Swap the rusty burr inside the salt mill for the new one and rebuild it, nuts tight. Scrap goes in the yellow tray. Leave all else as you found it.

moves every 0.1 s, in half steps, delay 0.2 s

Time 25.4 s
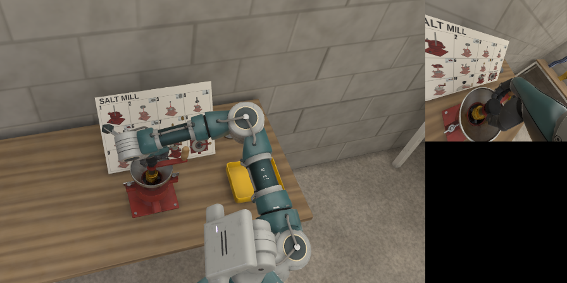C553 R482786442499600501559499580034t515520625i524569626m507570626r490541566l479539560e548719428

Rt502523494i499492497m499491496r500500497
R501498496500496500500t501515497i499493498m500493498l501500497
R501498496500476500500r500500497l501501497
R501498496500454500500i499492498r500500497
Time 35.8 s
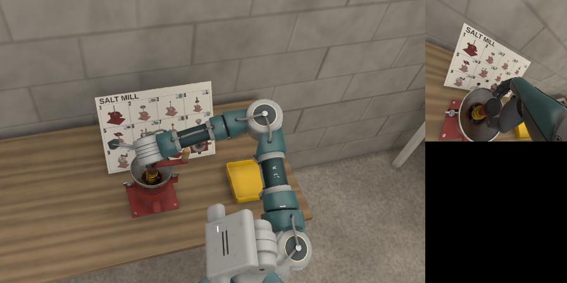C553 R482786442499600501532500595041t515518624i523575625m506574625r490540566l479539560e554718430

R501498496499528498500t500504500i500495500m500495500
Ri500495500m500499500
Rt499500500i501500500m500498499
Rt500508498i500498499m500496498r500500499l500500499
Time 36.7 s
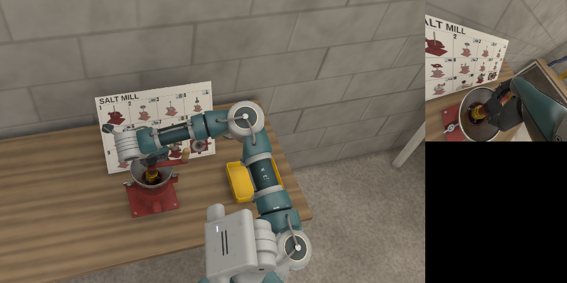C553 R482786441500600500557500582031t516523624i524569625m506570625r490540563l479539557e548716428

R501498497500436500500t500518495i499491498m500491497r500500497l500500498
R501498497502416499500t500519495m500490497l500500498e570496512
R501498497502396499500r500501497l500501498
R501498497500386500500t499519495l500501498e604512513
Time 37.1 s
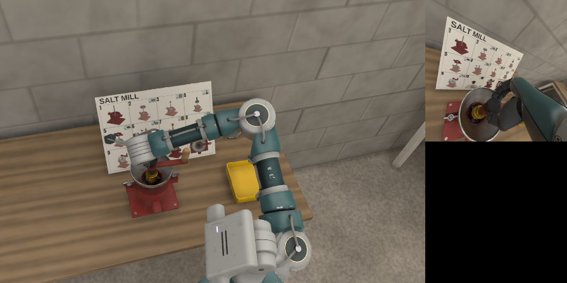C553 R482786441500600500517500599031t516523624i524569625m506570625r490540560l479540554e560715430

R501498497500386500500
R501498497503394501500i498490498r499501498l500501499
R501500497501402502500e570518499
R501498497500412500500
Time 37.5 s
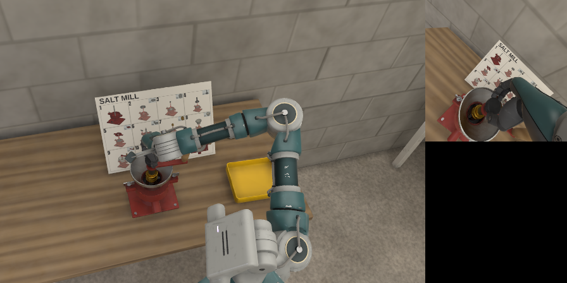C553 R482786441501600500442500581031t517523624i524569625m506569625r490541558l479541552e579719432

R499498498501420502500r500502499l500501499
R500498500501424502500
R500498500501424502500
R500500500500424500500e503568514
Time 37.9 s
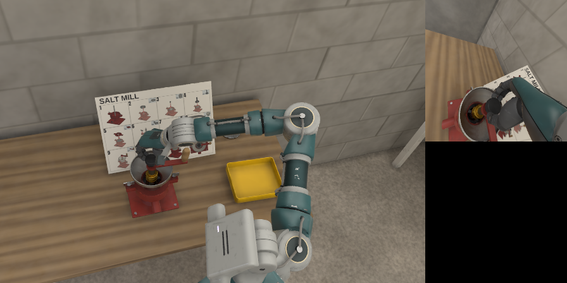C553 R482786441501600500408500539031t516523624i524569625m506570625r490542556l478542551e586721431

R500500500500422500500
R501500502500414500500
R500500500500404500500t498518495m501490497
R500500500499396498500
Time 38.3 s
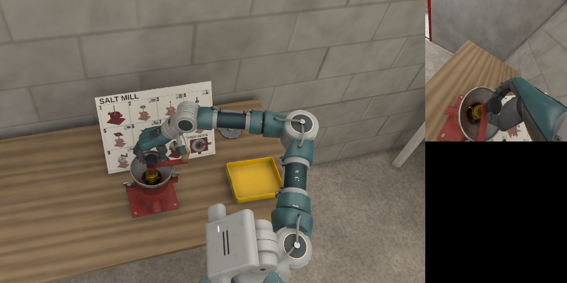C553 R482786441500600501401500485031t516524624i524569625m506570625r490543556l478542551e586731434

R500500500499390498500
R500500500499386498500e385510498
R500500500500384500500
R499500498502404499500t499510498i499494499m500494499
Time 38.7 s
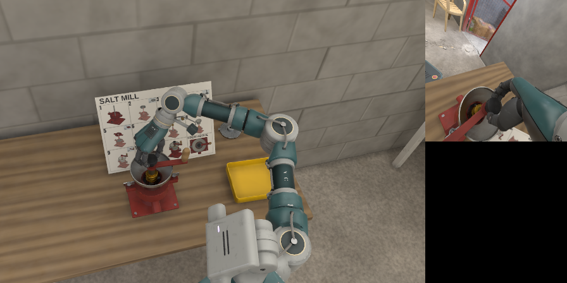C553 R482786441500600501436501423031t516524624i524569625m507570625r490543556l478542551e572739436

R499500498501444497500t500501500i500499500m500499500
R499500498501490497500t500499500i500501500m500501500
R499500498499528498500t500499500i500502500m500501500
R501500497500552500500t500498500i500502500m500502500e546496510
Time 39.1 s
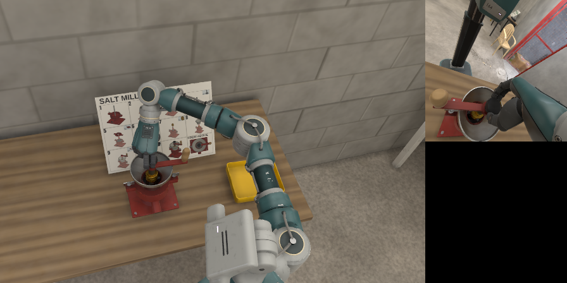C553 R482786441500600500495500400033t516522624i524570626m507571626r490543556l478542551e554739434

R501500497500560500500t500498500i500502500m500502500
R501498497500570500500t500494500i500506500m500506499r500499502l500499501
R499498498501590502500t499496500r500498506l501497503
R499498498501606502500i500503500m499503500r500499504l501498506e599484499
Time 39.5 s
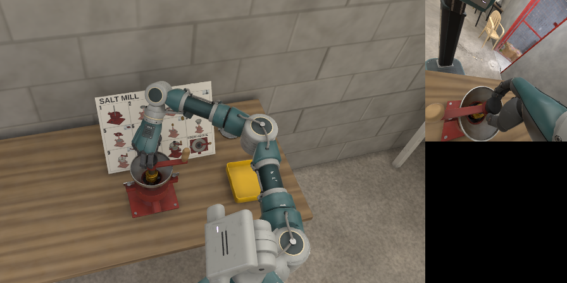C553 R482786442500600500461500408038t516520624i524573626m507574626r490543556l478542551e565739435

R501496496501612502500r500497504l500499504
R500496494499606503500r500498504l500500502e573458490
R498498494499594503500l500500502
R499498496501584502500
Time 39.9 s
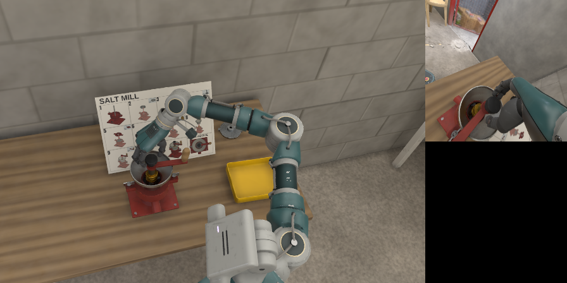C553 R482786442501600501409501459046t515517624i524578626m506578626r490540561l478540556e584734434

R499500496501580502500r500500502
R499498496501578502500l500500502
R499498496501576502500r500501501e495482498
R499498496500580500500r500501501l501500501
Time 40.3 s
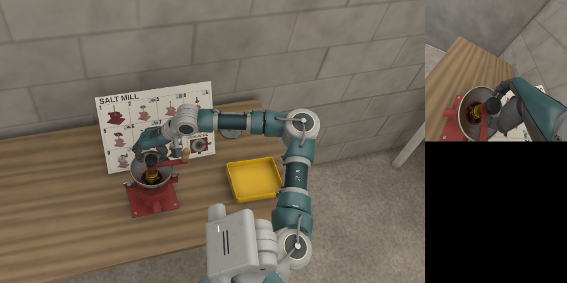C553 R482786442500600500402500519046t515517624i524578626m506578626r490539565l478540558e588725432

R499500496498588501500
R499498496500596500500l501499501
R499498496500604500500
R497498499500610500500e401480496
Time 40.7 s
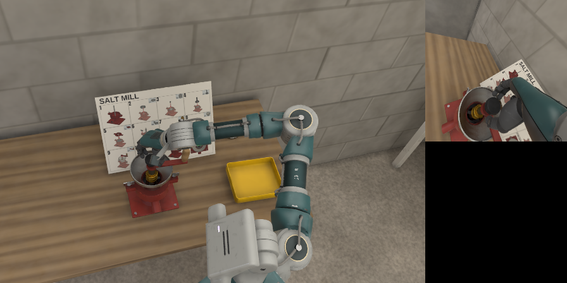C553 R482786441500600500429500570046t515516624i524578626m506578626r490540566l479540559e580723433

R499500498500614500500
R499498498499616498500t500503500i500496500m500496500e392490487
R501500496499616498500t500505500i500494500m500494500
R501500496499610498500i500494500m500494500e405490476
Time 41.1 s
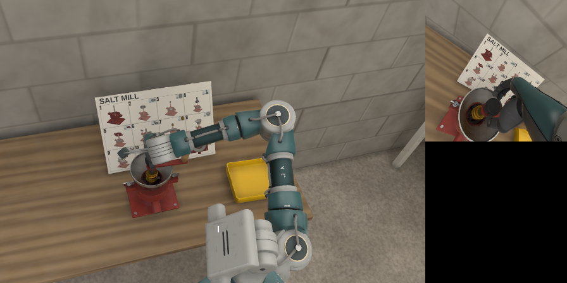C553 R482786442499600500500500600046t515517624i524577626m506578626r490540566l479539560e560719432

R501500496499572498500t500504500i500494500m500494500
R501496496499532498500t500499500i500494500m500494500
Ri500494500m500499499
Rt500504499i499497499m500497498l500500499
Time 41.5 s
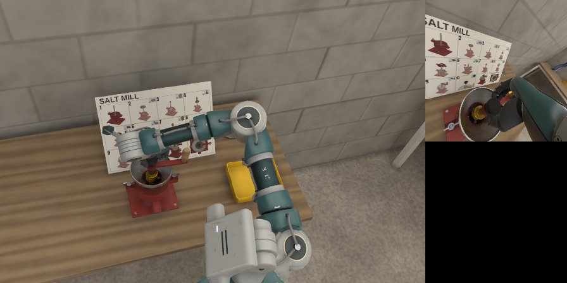C553 R481786442499600501558500581035t515521624i524570626m506571626r490540566l479539560e548718428

Rt501514498i499496499m500495498r500500497l500500498
Rt501521495i498492497m500491497l501500497
R501500496500498500500t501520495i498490497m500490497r500500497
R501500496500478500500t501520495i498488497m500489496r500500497l501500497e513492502
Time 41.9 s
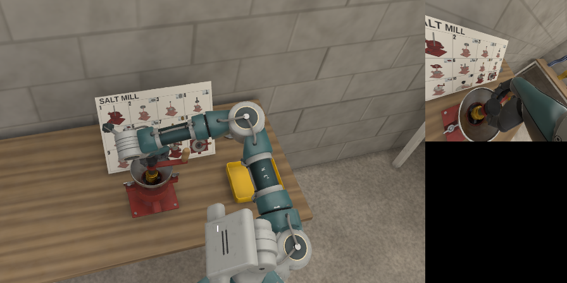C553 R482786442500600501559500580032t515522624i524569626m506570625r490540565l479539559e547718428

R501498497500454500500t501519495r500500497
R501498496500442500500r500500497l500500498
R501500496500436500500m500489497r500500497l500500498
R499500496502416499500e567496510
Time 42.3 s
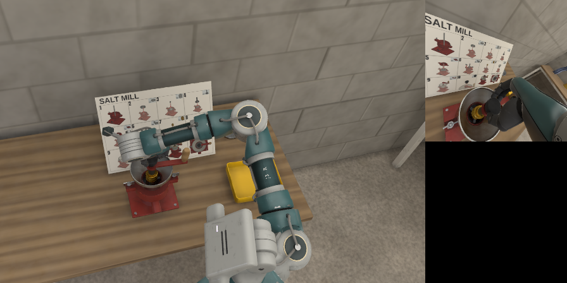C553 R482786442500600500546500589031t516523624i524568626m506569625r490540561l479539556e551717429

R501500496502396499500t500519495r500501497l500501498
R501500496500386500500e603510511
R501500497500386500500
R501500497500392500500t499519495i498489497r499501499l500501499
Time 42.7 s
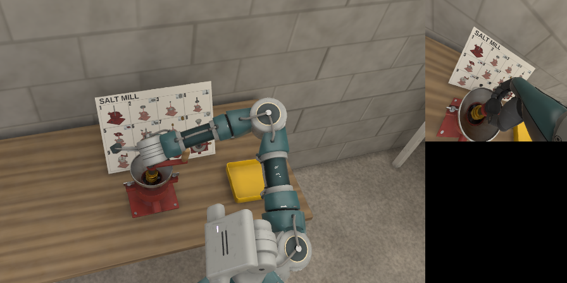C553 R482786441500600501490499599031t516523624i524568626m506569625r491540558l479539553e565716431

R501500497502398499500e574520500
R501500497501408502500
R501500497501416502500r500502499l500501499
R502500499501422502500
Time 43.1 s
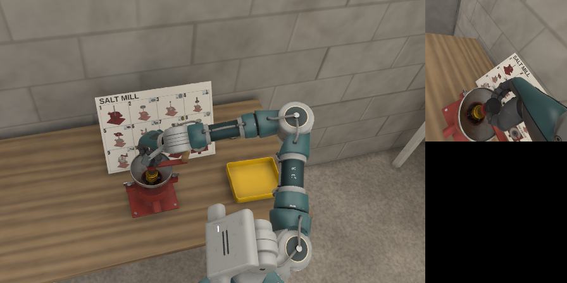C553 R482786441501600501418500557031t516523624i524568626m506569625r490541557l478541552e585721432

R500500500500422500500
R500500500500422500500e498556511
R500500500500420500500
R503500501500414500500
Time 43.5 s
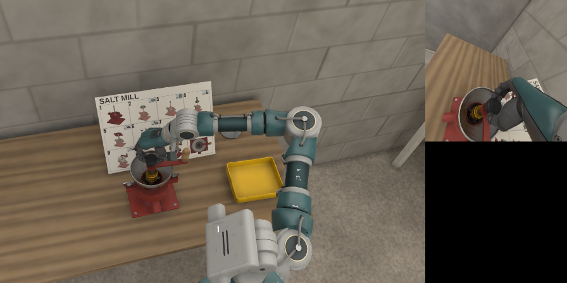C553 R482786441500600500400500505031t515523624i524568626m506569625r490543556l478542551e587729433

R500500500502404499500e444538511
R500500500500394500500
R500500500499388498500e398520504
R500500500499384498500
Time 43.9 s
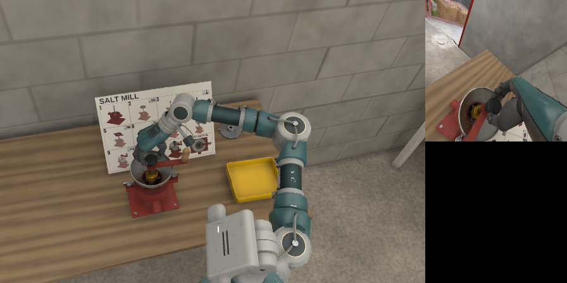C553 R482786441500600501412501452031t516523624i524568626m506569625r490543556l478542551e581735435

R500500500502384499500e378502490
R500500500500408500500t500510498i499494499m500494498
R500500500501450497500t500499500i500499500m500499500
R500500500501494497500i500501500m500501500
